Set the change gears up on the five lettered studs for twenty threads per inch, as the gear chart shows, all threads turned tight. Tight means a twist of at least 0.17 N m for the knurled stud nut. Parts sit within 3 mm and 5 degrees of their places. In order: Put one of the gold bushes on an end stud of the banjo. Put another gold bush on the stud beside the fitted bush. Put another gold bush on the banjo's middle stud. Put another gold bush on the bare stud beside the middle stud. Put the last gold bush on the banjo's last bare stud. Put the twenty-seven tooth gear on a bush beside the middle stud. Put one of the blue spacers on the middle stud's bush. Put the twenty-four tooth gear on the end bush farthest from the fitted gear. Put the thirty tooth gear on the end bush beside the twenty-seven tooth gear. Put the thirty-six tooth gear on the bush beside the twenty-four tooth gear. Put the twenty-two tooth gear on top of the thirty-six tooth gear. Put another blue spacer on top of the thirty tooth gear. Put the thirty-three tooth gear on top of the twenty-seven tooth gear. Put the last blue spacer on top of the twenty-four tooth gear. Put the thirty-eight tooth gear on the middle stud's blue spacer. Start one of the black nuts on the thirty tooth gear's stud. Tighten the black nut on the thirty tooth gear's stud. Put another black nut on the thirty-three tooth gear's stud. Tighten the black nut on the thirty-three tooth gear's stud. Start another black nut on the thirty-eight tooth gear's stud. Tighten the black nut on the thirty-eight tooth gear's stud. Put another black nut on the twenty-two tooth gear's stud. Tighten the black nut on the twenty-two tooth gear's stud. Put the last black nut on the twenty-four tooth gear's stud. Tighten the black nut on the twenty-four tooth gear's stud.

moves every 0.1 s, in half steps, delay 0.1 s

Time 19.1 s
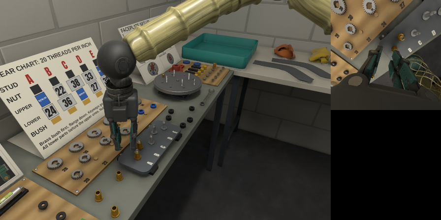C532 R469604366500600499599500517029e570507419

R450512406500444500500e432530451
R452526410500444500500e434536451
R459538426500450502500e444540459
R472550451500458502500e459544476
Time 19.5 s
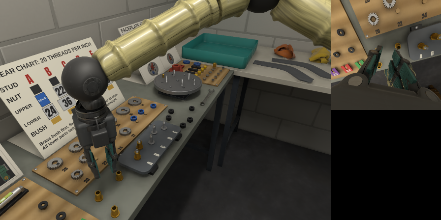C532 R460608349501600500585499552029e559512410

R487548473500470502500
R494538490500484502500
R500524498
R500508500500498500500
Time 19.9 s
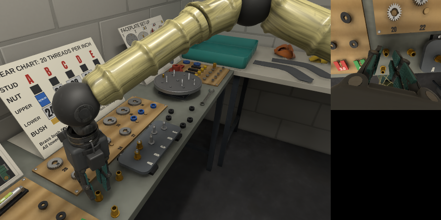C532 R457617343500600500574500568029e552520406

hold
R500500500
hold
hold
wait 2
